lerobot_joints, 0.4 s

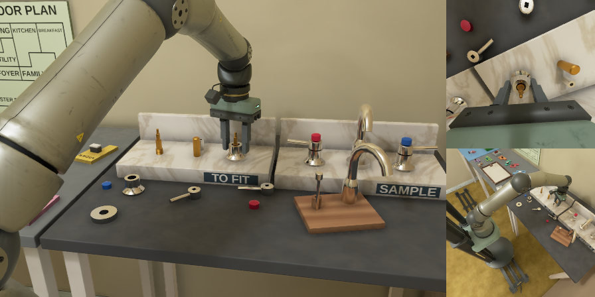R joints 24 50 17 68 -14 64 -169, 668 -171 70, 0 0 -100, 30 95 0, 42. Torso joints 474. Base. Camera -247 -346 460, 90 20 -39, 21 -98 -3
{"j1.pos": 24.3, "j2.pos": 50.4, "j3.pos": 16.7, "j4.pos": 67.6, "j5.pos": -14.2, "j6.pos": 64.1, "j7.pos": -169.4, "grip.pos": 38, "t1.pos": 474.4, "forward.pos": 0.0, "left.pos": 0.0, "turn_left.pos": 0.0}

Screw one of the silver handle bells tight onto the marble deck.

{"j1.pos": 24.2, "j2.pos": 50.4, "j3.pos": 16.7, "j4.pos": 67.5, "j5.pos": -14.3, "j6.pos": 64.2, "j7.pos": -169.6, "grip.pos": 2, "t1.pos": 474.4, "forward.pos": 0.0, "left.pos": 0.2, "turn_left.pos": 0.0}
